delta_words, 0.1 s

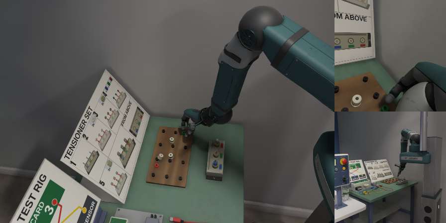R 16 896 691, -32 94 -11, -33 0 94, 12, tips 15 28 125, 15 66 125, 6 43 74. Camera 1824, -5 75 66, 100 6 0

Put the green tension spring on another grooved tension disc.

R down 3 away 2 tipaway 0 close 1t500500500i500500500m500500500
